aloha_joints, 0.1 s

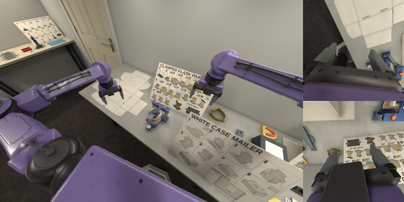R joints 118 25 68 86 -33 -99 -91, 533 -82 262, 1 1 -100, 7 100 1, 93. L joints 79 91 103 120 -52 -112 -68, 401 400 181, 0 0 -100, 72 -69 0, 94. Torso joints 813. Base. Head 23 52. Camera 120 29 673, 57 24 -79, 38 -92 0
[1.376, 1.589, 1.796, 2.092, -0.912, -1.948, -1.193, 1.00, 2.065, 0.429, 1.181, 1.505, -0.584, -1.724, -1.581, 0.99, 0.813, 0.000, 0.000, 0.000, 0.394, 0.904]

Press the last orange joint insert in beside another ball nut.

[1.376, 1.591, 1.796, 2.093, -0.912, -1.948, -1.194, 1.00, 2.211, 0.604, 1.124, 1.698, -0.521, -1.769, -1.457, 1.00, 0.813, 0.000, 0.000, 0.000, 0.391, 0.904]
